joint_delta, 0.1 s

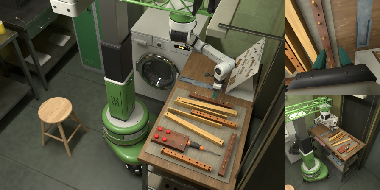R joints -96 51 113 122 -46 -94 -32, 596 76 936, 0 0 -100, 0 100 0, 42. Torso joints 605. Base. Camera 673 -1287 2311, -28 62 -73, 91 40 -1

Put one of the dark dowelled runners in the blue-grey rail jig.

R496499508525503487482500 B500500500
